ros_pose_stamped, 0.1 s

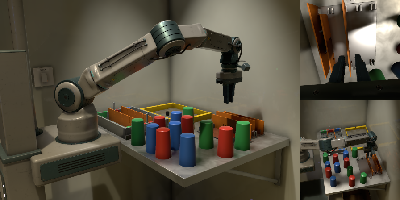R 648 -193 147, 0 0 -100, -100 -1 0, 19. Base. Camera -288 -1002 413, 54 81 -21, 83 -56 -3
pose: {position: {x: 0.6477, y: -0.1933, z: 0.1472}, orientation: {x: -0.710, y: 0.704, z: 0.000, w: 0.003}}
gripper: {position: 0.0185}
base: {forward: 0.0000, left: 0.0000, turn_left: 0.000}

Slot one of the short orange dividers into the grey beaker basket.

pose: {position: {x: 0.6527, y: -0.1964, z: 0.1099}, orientation: {x: -0.710, y: 0.704, z: 0.000, w: 0.003}}
